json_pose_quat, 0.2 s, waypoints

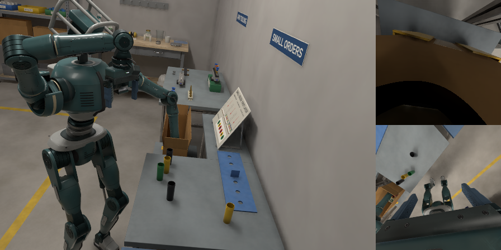R 401 -113 1301, 0 0 -100, 0 -100 0, 110. L 265 457 597, 1 0 -100, -80 -59 -1, 33. Base. Camera 1093 -754 1685, -48 76 -44, 81 58 12
{"right": {"position": [0.401, -0.113, 1.301], "rotation": [0.001, -1.000, 0.001, -0.001], "gripper": 0.110}, "left": {"position": [0.265, 0.457, 0.597], "rotation": [0.003, -0.893, 0.451, -0.006], "gripper": 0.033}, "base": [0.000, 0.000, 0.000]}

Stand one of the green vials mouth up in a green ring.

{"left": {"position": [0.265, 0.458, 0.590], "rotation": [0.003, -0.890, 0.455, -0.002], "gripper": 0.046}}
